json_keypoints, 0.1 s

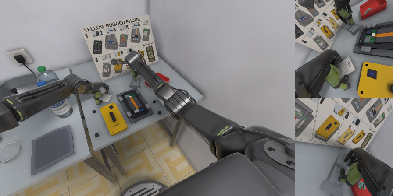R 693 -212 14, 0 -2 -100, 89 -46 1, 13, tips 17 28 107, 18 67 107, 6 44 74, -10 40 66, -21 39 59. L 614 5 -2, -1 -1 -100, -79 62 0, 32, tips 16 -15 108, 16 -79 108, 7 -44 74, -10 -40 66, -21 -39 59. Base. Head -23 49. Camera 97 -31 536, 60 -26 -76, -39 -92 0
{"right": {"points": [693.0, -210.3, 134.1, 678.6, -204.9, 14.0, 707.5, -219.9, 14.3], "thumb": [17.3, 27.7, 106.7], "index": [17.6, 66.9, 107.3], "middle": [5.7, 43.7, 74.1], "ring": [-9.7, 39.8, 65.7], "little": [-21.5, 38.9, 59.4]}, "left": {"points": [614.9, 6.1, 118.5, 593.7, 21.3, -1.5, 634.4, -10.5, -1.6], "thumb": [15.7, -14.8, 108.1], "index": [15.7, -79.3, 108.0], "middle": [6.6, -43.6, 73.8], "ring": [-9.8, -40.1, 66.1], "little": [-21.3, -39.3, 59.5]}, "base": [0.0, 0.0, 0.000], "head": [-0.403, 0.854]}

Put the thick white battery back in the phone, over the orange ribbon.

{"right": {"points": [692.5, -210.2, 134.4, 678.1, -204.9, 14.2, 707.3, -220.0, 14.6], "thumb": [17.2, 27.8, 105.9], "index": [17.5, 67.0, 107.3], "middle": [5.6, 43.8, 74.2], "ring": [-9.7, 39.8, 65.2], "little": [-21.3, 38.9, 59.4]}, "left": {"points": [614.3, 6.4, 119.0, 599.6, 16.7, -1.0, 627.7, -5.2, -1.0], "thumb": [15.7, -26.8, 109.1], "index": [16.7, -66.3, 106.0], "middle": [6.6, -43.6, 70.8], "ring": [-9.8, -40.1, 63.1], "little": [-21.3, -39.3, 57.5]}, "base": [-0.1, 0.0, 0.000]}
